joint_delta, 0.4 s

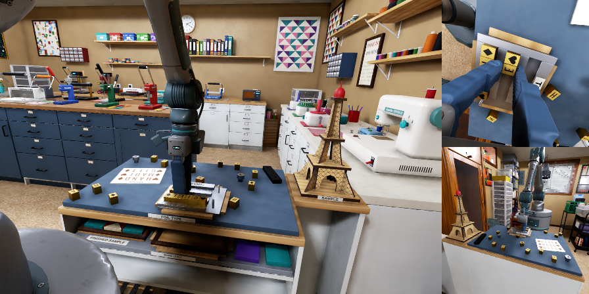R joints -5 37 116 -1 30 83, 497 39 48, -6 -2 -100, 97 22 -6, 24. Torso joints 206. Base. Camera 11 -259 340, 89 35 -30, 38 -92 3

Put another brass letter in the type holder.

R500469499501532494500 B500500500
